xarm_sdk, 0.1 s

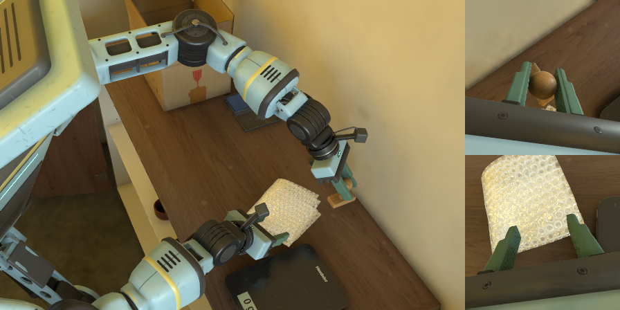R 563 291 826, 37 74 -55, 89 -45 -1, 62. L 705 411 888, 57 -1 -82, -4 -100 -1, 30. Camera 699 -421 1840, -21 64 -73, 94 34 2
right.set_servo_cartesian([563.2, 291.4, 826.1, -179.4, -56.4, 62.5])
right.set_gripper_position(479)
left.set_servo_cartesian([705.0, 410.8, 888.2, -179.5, -34.4, -2.4])
left.set_gripper_position(233)

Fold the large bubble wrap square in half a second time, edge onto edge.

right.set_servo_cartesian([563.3, 291.2, 825.0, -179.7, -56.2, 62.9])
left.set_servo_cartesian([698.3, 408.6, 912.2, -179.5, -34.4, -2.4])
left.set_gripper_position(92)
